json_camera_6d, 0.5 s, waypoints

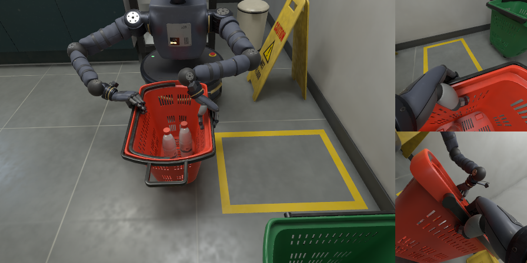R -250 -91 1033, 55 78 30, 81 -42 -41, 9, tips 15 32 125, 22 57 127, 4 55 126, -12 61 122, -28 90 109. L 43 -19 961, -10 95 28, -99 -7 -10, 19, tips 15 -23 125, 21 -61 125, 4 -53 126, -12 -54 122, -28 -81 109. Camera 1004, -2 -68 -73
{"right": {"position": [-0.250, -0.091, 1.033], "rotation": [0.199, -0.469, 0.861, 0.809, -0.417, -0.414], "gripper": 0.009, "thumb": [0.015, 0.032, 0.125], "index": [0.022, 0.057, 0.127], "middle": [0.004, 0.055, 0.126], "ring": [-0.012, 0.061, 0.122], "little": [-0.028, 0.090, 0.109]}, "left": {"position": [0.043, -0.019, 0.961], "rotation": [0.078, 0.291, -0.953, -0.992, -0.074, -0.104], "gripper": 0.019, "thumb": [0.015, -0.023, 0.125], "index": [0.021, -0.061, 0.125], "middle": [0.004, -0.053, 0.126], "ring": [-0.012, -0.054, 0.122], "little": [-0.028, -0.081, 0.109]}}

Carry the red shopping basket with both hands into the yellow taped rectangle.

{"right": {"position": [-0.253, -0.102, 1.021], "rotation": [0.193, -0.468, 0.862, 0.811, -0.419, -0.409], "gripper": 0.000, "thumb": [0.019, 0.069, 0.107], "index": [0.019, 0.032, 0.115], "middle": [0.005, 0.042, 0.120], "ring": [-0.012, 0.056, 0.120], "little": [-0.027, 0.089, 0.109]}, "left": {"position": [0.043, -0.031, 0.948], "rotation": [0.083, 0.291, -0.953, -0.992, -0.065, -0.106], "gripper": 0.000, "thumb": [0.019, -0.065, 0.107], "index": [0.020, -0.042, 0.117], "middle": [0.004, -0.044, 0.120], "ring": [-0.012, -0.052, 0.122], "little": [-0.028, -0.078, 0.109]}}
